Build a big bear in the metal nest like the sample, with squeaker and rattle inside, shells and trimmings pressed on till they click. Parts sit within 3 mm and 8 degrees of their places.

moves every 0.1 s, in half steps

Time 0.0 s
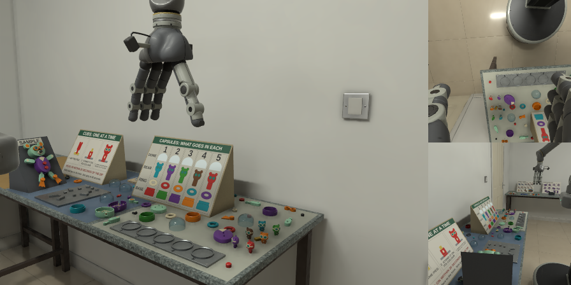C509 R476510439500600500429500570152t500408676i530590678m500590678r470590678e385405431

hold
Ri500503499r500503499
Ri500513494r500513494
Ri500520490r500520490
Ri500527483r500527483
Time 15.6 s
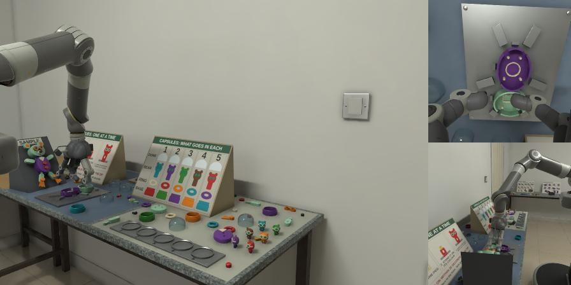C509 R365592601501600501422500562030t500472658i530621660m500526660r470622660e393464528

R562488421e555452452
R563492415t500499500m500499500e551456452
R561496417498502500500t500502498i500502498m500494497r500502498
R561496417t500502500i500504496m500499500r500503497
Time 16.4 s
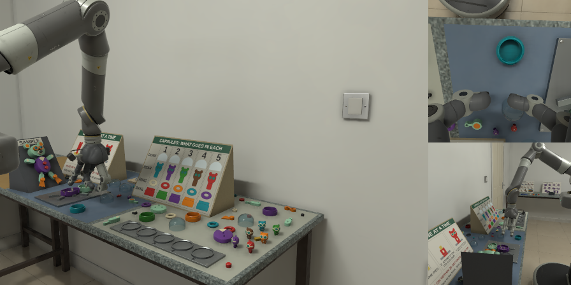C509 R392590566500600501423500563023t500475657i530621660m500522659r470624658e412445505

R561496417i500504496r500501499e534474441
R563496417i500503497e528474442
R563498417500502500500e524474443
R563498417e524478443
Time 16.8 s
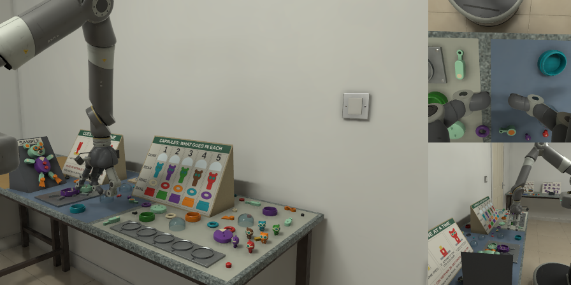C509 R407589545500600501423499564024t500475658i530622659m500523660r470625657e418438492

R550498433498502500500e520486455
R526500466e510494475
R513500484
R516500480
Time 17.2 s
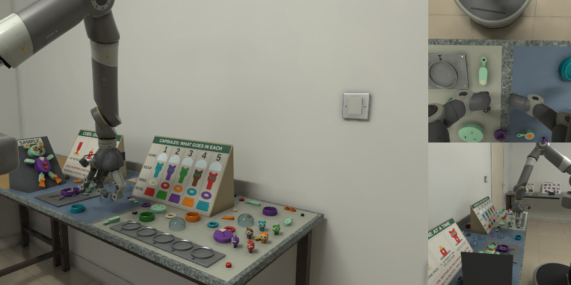C509 R413589538500600501423500564024t500475658i530622659m500523660r470625657e422436485

R523506469
R529516462
R521516469
R509508485
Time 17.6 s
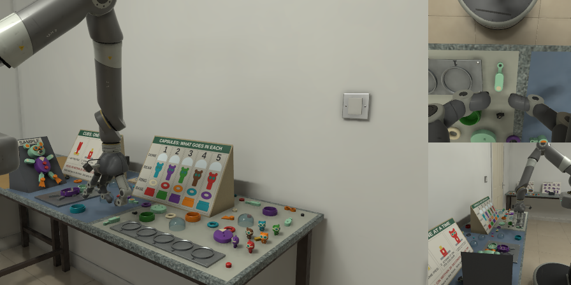C509 R418591531500600500423500564024t500475658i530622659m500523660r470625657e424436481

hold
R500500500
hold
R500508500500502500500
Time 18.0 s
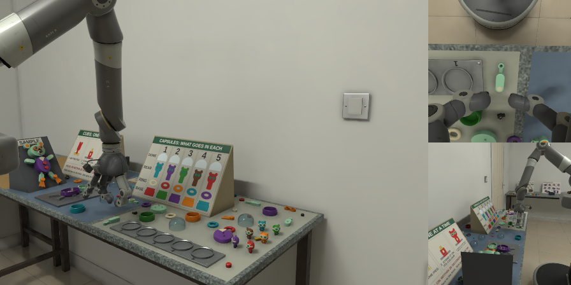C509 R419591530500600500424500565024t500475658i530622659m500523660r470625657e424436481

R500522500
R498534502500502500500
R498538502500502500500
R498538500
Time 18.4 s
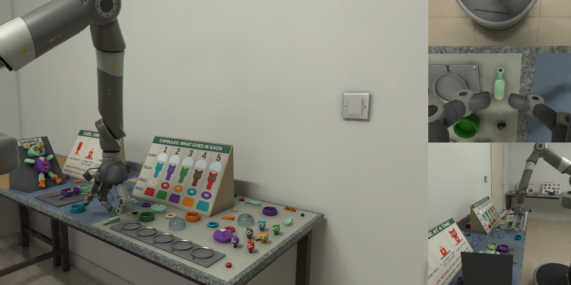C509 R418599530500600500425500566024t500475658i530622659m500523660r470625657e425441486

R500530502500502498500
R500522500
R500512500
R500506500
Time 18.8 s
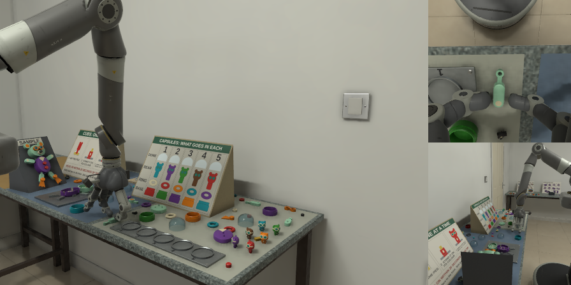C509 R418603531500600500425500566024t500475658i530622659m500523660r470625657e425444490

hold
hold
Rt500504500i500503498m500496500
Rt500505500m500495500
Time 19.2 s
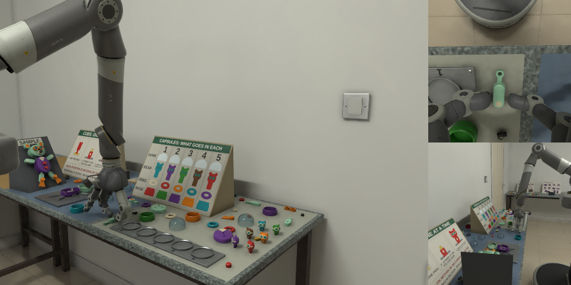C509 R418604531501600500425500566021t500477658i530623658m500521660r470625657e425444491

hold
Rt500504500m500495500
Rm500495500
Rt500503500m500495500
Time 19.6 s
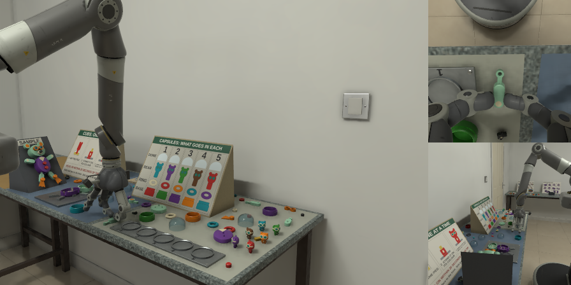C509 R418604531501600500425500566011t500481658i530625657m500515660r470625657e425444491

Rt500503500m500495500
Rt500500499i500499501m500499499r500499501
Ri500496504m500498498r500496503
Ri500494505r500495504
R500496500t500502499m500497499r500495504
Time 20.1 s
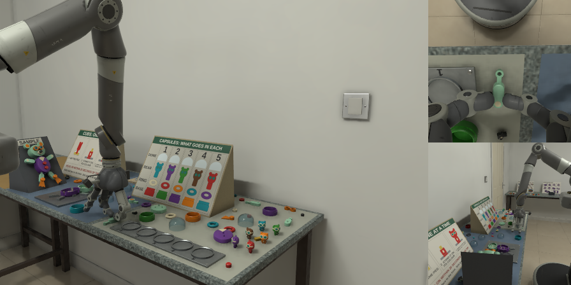C509 R418604531501600500425500566011t500480658i530623659m500514660r470622659e425444491

R500494500m500498500r500495504
R500490500i500497502
R498484500
R498480500
